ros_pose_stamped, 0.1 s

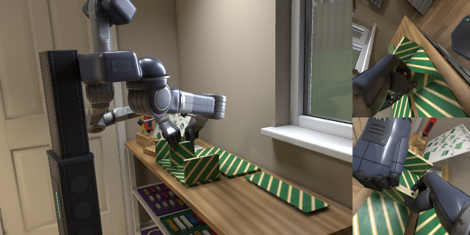R 508 206 883, -18 0 -98, 19 98 -3, 4, tips 15 32 124, 16 57 125, 6 45 63, -10 43 56, -22 41 51. L 426 218 884, 29 -7 -96, 18 98 -1, 3, tips 15 -34 124, 16 -58 126, 7 -45 62, -10 -43 56, -22 -42 51. Base. Camera -354 -1017 1330, 53 82 -20, 83 -55 -6
right_pose: {position: {x: 0.5078, y: 0.2059, z: 0.8827}, orientation: {x: -0.095, y: -0.991, z: 0.007, w: 0.091}}
right_gripper: {position: 0.0038}
right_thumb: {thumb_x: 0.0155, thumb_y: 0.0321, thumb_z: 0.1240}
right_index: {index_x: 0.0159, index_y: 0.0567, index_z: 0.1255}
right_middle: {middle_x: 0.0064, middle_y: 0.0452, middle_z: 0.0631}
right_ring: {ring_x: -0.0104, ring_y: 0.0430, ring_z: 0.0561}
right_little: {little_x: -0.0222, little_y: 0.0415, little_z: 0.0508}
left_pose: {position: {x: 0.4258, y: 0.2177, z: 0.8840}, orientation: {x: 0.087, y: 0.985, z: -0.020, w: 0.147}}
left_gripper: {position: 0.0031}
left_thumb: {thumb_x: 0.0151, thumb_y: -0.0338, thumb_z: 0.1245}
left_index: {index_x: 0.0157, index_y: -0.0582, index_z: 0.1259}
left_middle: {middle_x: 0.0067, middle_y: -0.0454, middle_z: 0.0623}
left_ring: {ring_x: -0.0104, ring_y: -0.0426, ring_z: 0.0559}
left_little: {little_x: -0.0221, little_y: -0.0421, little_z: 0.0511}
base: {forward: 0.0000, left: 0.0000, turn_left: 0.000}

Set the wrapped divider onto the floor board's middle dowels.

right_pose: {position: {x: 0.5082, y: 0.2062, z: 0.8808}, orientation: {x: -0.096, y: -0.991, z: 0.008, w: 0.091}}
right_gripper: {position: 0.0000}
right_thumb: {thumb_x: 0.0195, thumb_y: 0.0603, thumb_z: 0.1129}
right_index: {index_x: 0.0217, index_y: 0.0290, index_z: 0.1116}
right_middle: {middle_x: 0.0064, middle_y: 0.0451, middle_z: 0.0629}
right_ring: {ring_x: -0.0107, ring_y: 0.0424, ring_z: 0.0558}
right_little: {little_x: -0.0218, little_y: 0.0414, little_z: 0.0507}
left_pose: {position: {x: 0.4260, y: 0.2178, z: 0.8813}, orientation: {x: 0.087, y: 0.985, z: -0.020, w: 0.148}}
left_gripper: {position: 0.0000}
left_thumb: {thumb_x: 0.0189, thumb_y: -0.0628, thumb_z: 0.1124}
left_index: {index_x: 0.0212, index_y: -0.0299, index_z: 0.1120}
left_middle: {middle_x: 0.0067, middle_y: -0.0454, middle_z: 0.0621}
left_ring: {ring_x: -0.0108, ring_y: -0.0429, ring_z: 0.0555}
left_little: {little_x: -0.0218, little_y: -0.0421, little_z: 0.0510}
